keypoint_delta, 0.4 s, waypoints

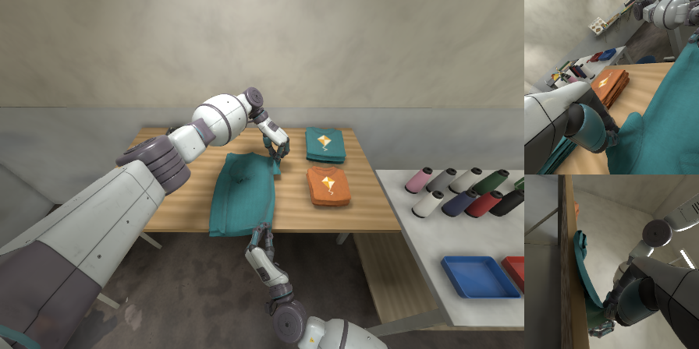R 11 626 316, 17 13 98, -77 -60 22, 0, tips 21 48 154, 31 61 155, 6 61 155. L 64 595 638, 11 99 0, -86 9 50, 0, tips 20 -47 154, 28 -64 155, 6 -59 153. Base. Head 0 48. Camera 672, 0 74 67, 100 0 0

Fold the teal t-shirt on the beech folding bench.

R484500500511486500506494500t504531487i497480491m500490494 L473490499514499499514497499t504469487i501522491m500507496 B500500500
